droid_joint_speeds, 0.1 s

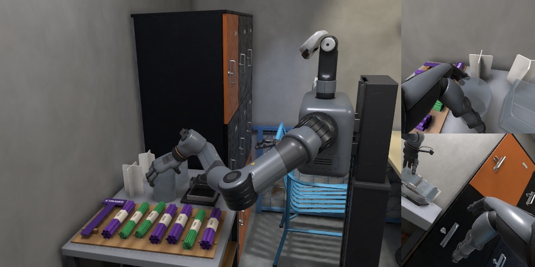R joints -20 102 -68 137 -89 -85 145, 292 -272 62, 78 1 -62, 62 0 78, 96, tips 17 -13 122, 29 106 123, 6 107 125, -18 107 121. L joints 44 56 -54 115 27 -73 116, 638 133 102, 28 -42 -86, -79 -61 4, 96, tips 17 20 119, 28 -97 126, 6 -92 125, -17 -93 121. Torso joints 606. Base. Camera 74 1252 663, 32 -90 -30, -95 -32 -4

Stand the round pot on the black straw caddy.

[-0.01, 0.01, -0.01, 0.00, -0.02, -0.02, 0.01, 0.00, 0.000, 0.000, 0.000, 0.000, 0.000, 0.000, 0.000, 0.000, 0.000, 0.000, 0.000, 0.000, 0.20, 0.25, 0.07, 0.36, 0.34, -0.18, -0.07, 0.18, 0.005, -0.052, 0.003, -0.007, 0.038, -0.003, 0.000, 0.049, -0.008, 0.005, 0.023, 0.000, 0.001, 0.000, 0.000, 0.00]
